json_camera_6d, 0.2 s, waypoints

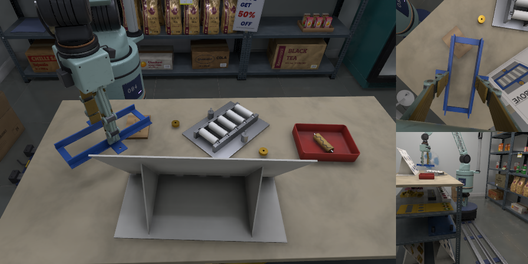R -270 -13 766, -2 72 69, 70 50 -51, 83. Base. Camera 1495, 1 -70 -71
{"arm": {"position": [-0.270, -0.013, 0.766], "rotation": [0.717, -0.474, 0.511, 0.697, 0.504, -0.510], "gripper": 0.083}, "base": [0.000, 0.000, 0.000]}

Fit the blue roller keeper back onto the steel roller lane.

{"arm": {"position": [-0.180, -0.043, 0.797], "rotation": [0.716, -0.490, 0.497, 0.698, 0.508, -0.504], "gripper": 0.075}, "base": [0.000, 0.000, -0.001]}
